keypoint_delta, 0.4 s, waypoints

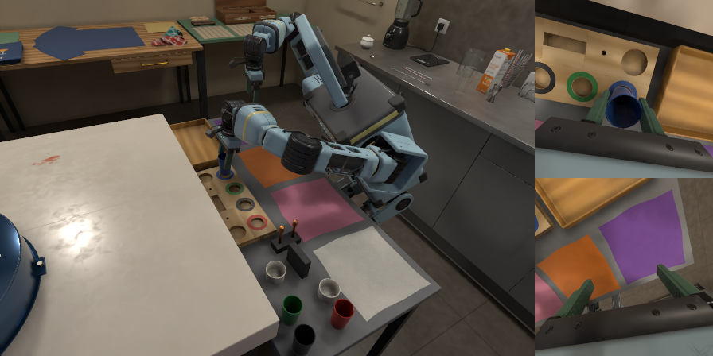R -21 597 1227, 0 100 0, -27 0 96, 110. L -112 718 925, -18 98 -10, -48 0 88, 48. Base. Camera 1604, 5 65 76, 100 -7 0

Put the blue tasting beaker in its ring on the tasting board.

R500500500 L501510502502501494496501504 B500500500
